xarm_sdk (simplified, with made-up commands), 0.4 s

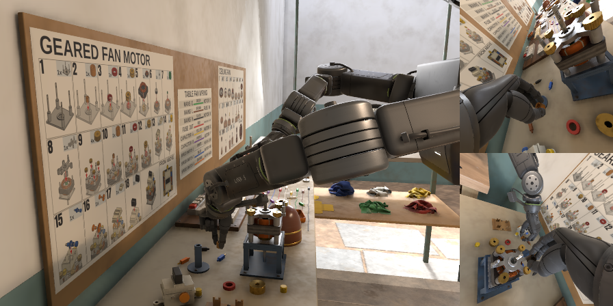R 474 -54 227, 5 5 -100, 71 70 7, 8, tips 13 30 104, 20 51 105, 6 50 105, -9 36 47, -18 35 43. L 568 66 100, 3 -6 -100, -44 90 -6, 8, tips 13 -29 104, 20 -49 105, 5 -50 105, -9 -35 49, -18 -35 45. Camera 385 840 453, 20 -96 -18, -98 -20 0
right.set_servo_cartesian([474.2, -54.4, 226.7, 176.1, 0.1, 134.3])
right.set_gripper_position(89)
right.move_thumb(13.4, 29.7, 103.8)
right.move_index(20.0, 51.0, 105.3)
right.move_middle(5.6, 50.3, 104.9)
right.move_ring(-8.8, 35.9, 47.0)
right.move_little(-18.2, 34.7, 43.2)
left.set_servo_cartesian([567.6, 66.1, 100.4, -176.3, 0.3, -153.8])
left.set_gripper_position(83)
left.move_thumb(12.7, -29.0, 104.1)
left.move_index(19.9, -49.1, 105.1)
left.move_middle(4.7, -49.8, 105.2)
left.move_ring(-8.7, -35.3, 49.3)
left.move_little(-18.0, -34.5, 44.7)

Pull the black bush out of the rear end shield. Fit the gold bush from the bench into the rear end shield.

right.set_servo_cartesian([467.4, -159.1, 241.4, 176.2, -0.1, 134.3])
right.set_gripper_position(0)
right.move_thumb(14.3, 37.3, 101.3)
right.move_index(19.2, 47.4, 103.9)
right.move_middle(5.1, 46.9, 103.3)
right.move_ring(-8.5, 35.7, 47.4)
right.move_little(-17.8, 34.4, 43.9)
left.set_servo_cartesian([517.1, 12.2, 186.3, -176.3, 0.0, -161.5])
left.set_gripper_position(0)
left.move_thumb(12.7, -37.0, 101.6)
left.move_index(19.1, -45.5, 104.0)
left.move_middle(4.7, -45.8, 103.3)
left.move_ring(-8.6, -36.4, 47.0)
left.move_little(-17.7, -34.8, 43.3)
